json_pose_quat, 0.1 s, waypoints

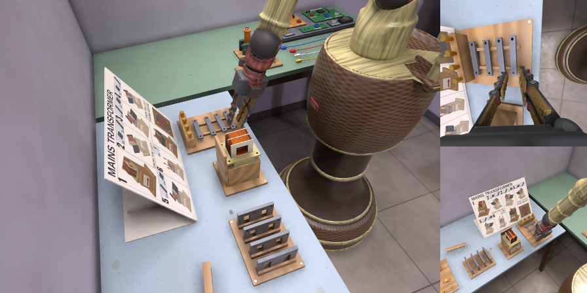R 500 31 60, 29 -7 -96, -96 -10 -28, 25. Base. Camera 669 705 680, -11 -67 -73, -97 22 -6
{"arm": {"position": [0.500, 0.031, 0.060], "rotation": [0.071, -0.729, 0.668, -0.131], "gripper": 0.025}, "base": [0.000, 0.000, 0.000]}

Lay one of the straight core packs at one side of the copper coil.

{"arm": {"position": [0.504, 0.031, 0.045], "rotation": [0.070, -0.729, 0.668, -0.130]}}
